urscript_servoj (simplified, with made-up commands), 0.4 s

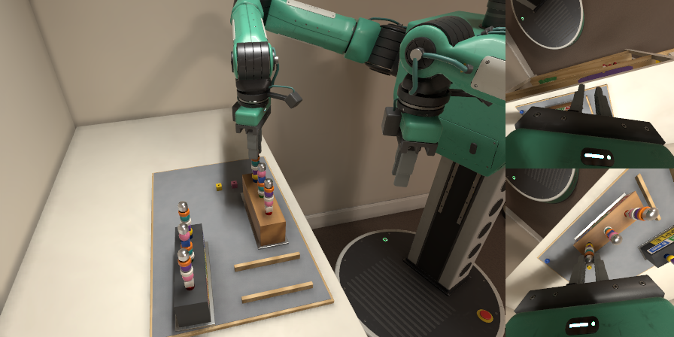R joints 112 45 -107 109 -76 84 -69, 549 -204 163, 1 0 -100, 77 64 1, 17. L joints 108 36 -85 118 109 -96 39, 453 103 241, 1 -1 -100, 71 71 0, 20. Torso joints 518. Camera 906 373 587, -42 -70 -57, -84 53 -3
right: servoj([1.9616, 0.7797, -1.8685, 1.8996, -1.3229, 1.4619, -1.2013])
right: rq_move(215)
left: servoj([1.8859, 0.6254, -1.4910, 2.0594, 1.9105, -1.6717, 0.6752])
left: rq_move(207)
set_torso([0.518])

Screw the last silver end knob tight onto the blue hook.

right: servoj([2.0172, 0.7672, -1.9387, 1.9045, -1.2980, 1.4181, -0.3487])
right: rq_move(255)
left: servoj([1.8860, 0.6260, -1.4910, 2.0601, 1.9097, -1.6714, 0.6753])
